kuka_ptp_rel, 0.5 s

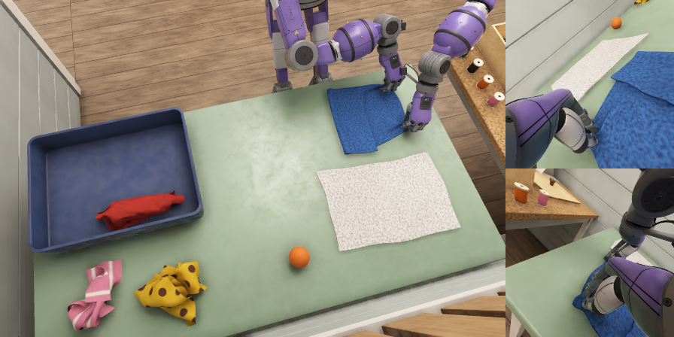R joints 80 -1 -86 102 15 -95 79, 397 168 17, 0 1 -100, 97 23 1, 0, tips 16 41 124, 22 56 125, 4 54 125, -13 50 122. L joints 115 47 -115 99 48 -37 59, 567 164 16, 0 0 -100, -95 32 0, 0, tips 15 -33 124, 22 -48 125, 3 -48 125, -13 -47 122. Torso joints 406. Base. Camera 980 -497 1040, -36 10 -93, 25 97 1

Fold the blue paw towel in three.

R: PTP_REL {A1 0.13, A2 1.25, A3 1.09, A4 2.66, A5 0.32, A6 -0.62, A7 0.14}
L: PTP_REL {A1 1.24, A2 -0.34, A3 0.34, A4 1.59, A5 -0.09, A6 -2.91, A7 0.34}
L: GRIP(0.0)
L: SET_thumb({thumb_x -0.2, thumb_y -2.0, thumb_z -0.2})
L: SET_index({index_x -0.4, index_y 1.4, index_z -1.1})
